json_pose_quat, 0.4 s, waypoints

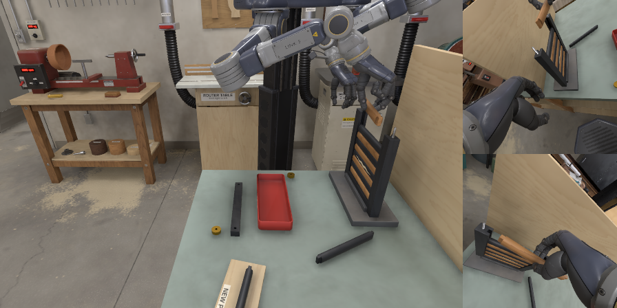R 494 -168 333, 0 0 -100, 64 77 0, 12, tips 15 32 124, 24 59 125, 7 59 126, -10 42 56, -22 41 51. L 253 3 248, -1 0 -100, -100 0 1, 33, tips 15 -23 124, 23 -71 125, 6 -70 125, -10 -41 66, -22 -39 59. Base. Camera 945 -838 578, -78 42 -47, 48 87 -3
{"right": {"position": [0.494, -0.168, 0.333], "rotation": [0.002, 0.342, 0.940, 0.000], "gripper": 0.012, "thumb": [0.015, 0.032, 0.124], "index": [0.024, 0.059, 0.125], "middle": [0.007, 0.059, 0.126], "ring": [-0.010, 0.042, 0.056], "little": [-0.022, 0.041, 0.051]}, "left": {"position": [0.253, 0.003, 0.248], "rotation": [0.002, 0.709, -0.706, -0.002], "gripper": 0.033, "thumb": [0.015, -0.023, 0.124], "index": [0.023, -0.071, 0.125], "middle": [0.006, -0.070, 0.125], "ring": [-0.010, -0.041, 0.066], "little": [-0.022, -0.039, 0.059]}, "base": [0.000, 0.000, 0.000]}

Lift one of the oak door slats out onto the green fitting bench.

{"right": {"position": [0.506, -0.244, 0.269], "rotation": [0.002, 0.425, 0.905, -0.001], "gripper": 0.000, "thumb": [0.017, 0.052, 0.118], "index": [0.022, 0.050, 0.123], "middle": [0.005, 0.048, 0.121], "ring": [-0.011, 0.042, 0.056], "little": [-0.021, 0.041, 0.051]}, "left": {"position": [0.253, 0.002, 0.248], "gripper": 0.034, "ring": [-0.010, -0.041, 0.065]}}
